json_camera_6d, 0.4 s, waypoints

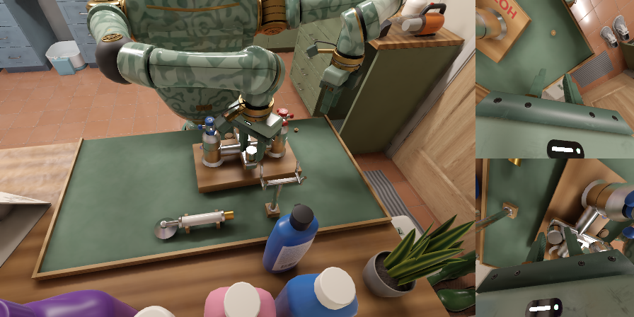R 34 -18 587, -2 65 76, -78 -49 40, 37. L 254 -148 670, -2 65 76, 69 -54 48, 34. Base. Camera 1440, 3 -65 -76
{"right": {"position": [0.034, -0.018, 0.587], "rotation": [-0.628, 0.585, -0.513, -0.778, -0.488, 0.396], "gripper": 0.037}, "left": {"position": [0.254, -0.148, 0.670], "rotation": [-0.725, -0.536, 0.432, 0.688, -0.543, 0.482], "gripper": 0.034}, "base": [0.000, 0.000, 0.000]}

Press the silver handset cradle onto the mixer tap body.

{"right": {"position": [0.034, -0.018, 0.586], "rotation": [0.189, 0.751, -0.632, -0.982, 0.132, -0.138], "gripper": 0.037}, "left": {"position": [0.254, -0.148, 0.670], "rotation": [-0.726, -0.536, 0.432, 0.688, -0.543, 0.482], "gripper": 0.034}, "base": [0.000, 0.000, 0.000]}
